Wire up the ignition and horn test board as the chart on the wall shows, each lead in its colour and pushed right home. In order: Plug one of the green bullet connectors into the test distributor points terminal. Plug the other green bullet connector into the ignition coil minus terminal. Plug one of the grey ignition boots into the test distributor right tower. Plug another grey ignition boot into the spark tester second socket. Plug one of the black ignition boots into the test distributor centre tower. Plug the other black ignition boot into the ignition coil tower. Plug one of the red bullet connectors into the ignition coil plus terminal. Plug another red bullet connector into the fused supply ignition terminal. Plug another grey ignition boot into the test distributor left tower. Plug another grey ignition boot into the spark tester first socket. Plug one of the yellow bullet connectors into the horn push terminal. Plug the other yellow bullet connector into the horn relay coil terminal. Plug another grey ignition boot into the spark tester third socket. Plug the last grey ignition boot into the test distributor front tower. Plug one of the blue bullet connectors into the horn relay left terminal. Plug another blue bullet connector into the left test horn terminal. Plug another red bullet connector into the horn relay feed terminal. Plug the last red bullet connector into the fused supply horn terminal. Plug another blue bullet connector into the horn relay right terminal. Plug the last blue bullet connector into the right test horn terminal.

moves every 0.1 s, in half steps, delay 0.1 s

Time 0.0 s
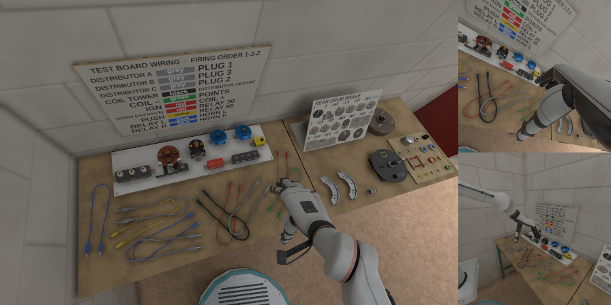C564 R559668278500600500491500600136t521485675i530648677m506649678r482650673l460647646e567578146

hold
Ri499500500m500498500
Ri497500500m500473498r500485502l500497502
Ri494500500m501437479r501441491l502469509
Ri493500499m502424446r502417458l509424494
Rm503447440r503432425l510415454
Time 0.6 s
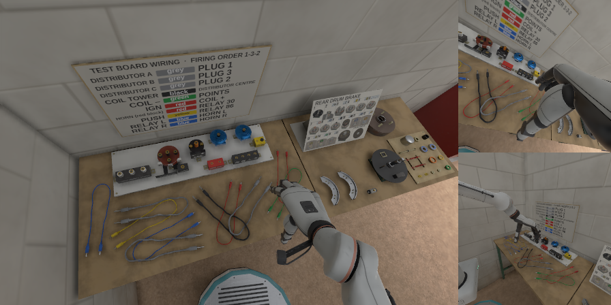C564 R559668278500600500491500600126t521485675i527648677m506615673r482624674l461637651e567578146

Rm502479459r502470436l506448436
R500500500l501487452
Rm500498491r501500492l500501482
Ri500501500m500500493r501500497l501502492
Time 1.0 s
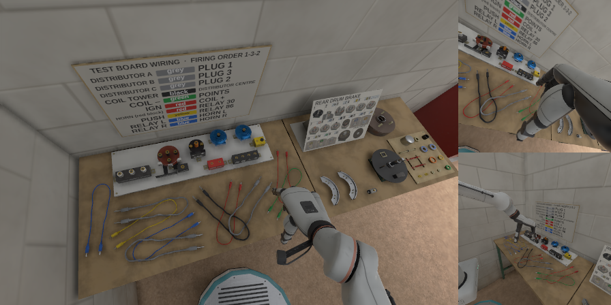C564 R559668278500600500491500600097t521484675i522643678m509562612r485557597l469554593e567578146

R505500503t500506501i500496500
R509502508t500511501i500490500l501501497
R513508515t500514501i500488500
R517514524498500501500t500513500i500489500
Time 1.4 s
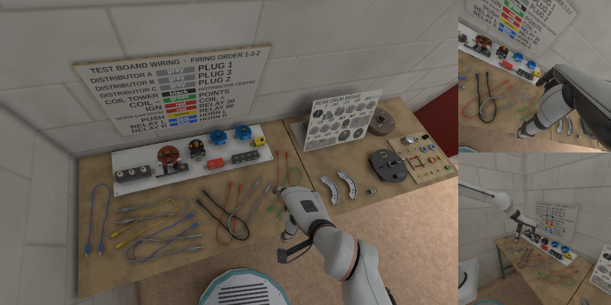C564 R560668279500600500491500600088t522491676i522637678m509562605r486557594l470556585e567578147

R520520527497498503500t500512500i500488500
R520522527497496503500t500513500i500488500
R517524522497494503500t500513500i500489500
R514522519495494505500t500511500i500488494
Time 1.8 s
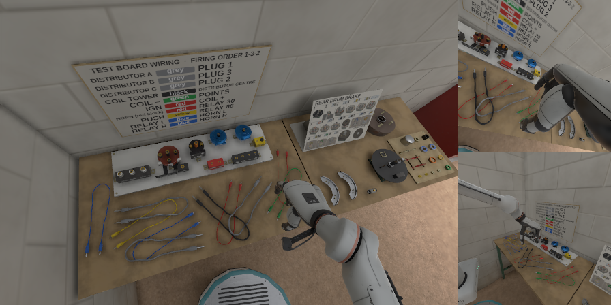C564 R564672285499600497490502599063t522508677i522621678m509562605r486557594l470556585e567577156

R511522516493494506500t500509498i500488488
R510520514493492506500t500509492i501488480
R509520516496492507500t500510484i501490485
R511522516496494507500t500507487i502490492
